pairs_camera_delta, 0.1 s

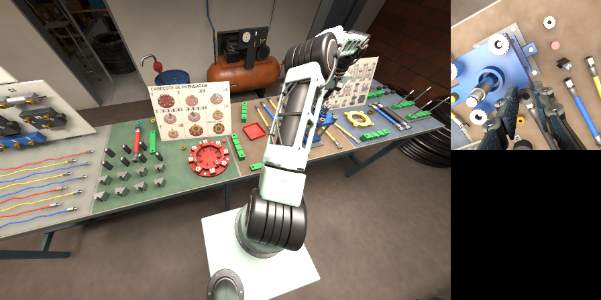R 448 -212 755, 0 57 82, -100 6 -4, 23. Base. Camera 704, 0 -58 -82

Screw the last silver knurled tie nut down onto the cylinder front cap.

position x=+0 y=+0 z=+0 rotation rx=+0.0 ry=+17.6 rz=+24.9 grip=-9
